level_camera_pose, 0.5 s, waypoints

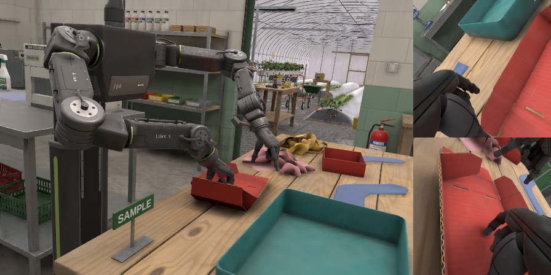R 64 385 931, 0 100 -1, 89 0 45, 43, tips 12 2 100, 13 78 100, 5 37 62, -8 34 55, -18 33 50. L 214 322 1039, 0 100 0, -68 0 73, 61, tips 13 11 103, 13 -89 104, 5 -36 62, -8 -34 56, -18 -33 50. Base. Camera 394, 2 23 97, 100 -8 0
R516596483500600499589500545043t500500500i500500500m500500500r500500500l500500500 L553581510500600500432500573061t500500500i500500500m500500500r500500500l500500500 B500500500

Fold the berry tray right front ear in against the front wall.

R516599483500600500589500545043t498502500i500503500r500500499 L547590519500600500432500574061i500499499r500500501
